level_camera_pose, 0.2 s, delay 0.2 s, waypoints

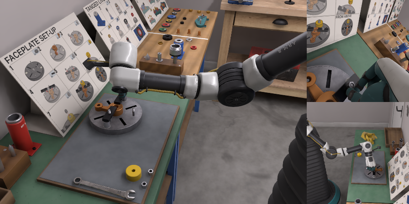R -99 549 805, 2 100 0, -6 0 100, 0, tips 27 42 121, 18 45 120, 6 45 67, -10 42 59, -22 41 53. Base. Camera 633, 0 58 81, 100 0 0
R475637451502600500494500600000t500500500i500500500m500500500r500500500l500500500 B500500500

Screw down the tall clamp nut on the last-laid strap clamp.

R474637452501600500494500600018t490482503i493529507m500499506r500499506l501499506
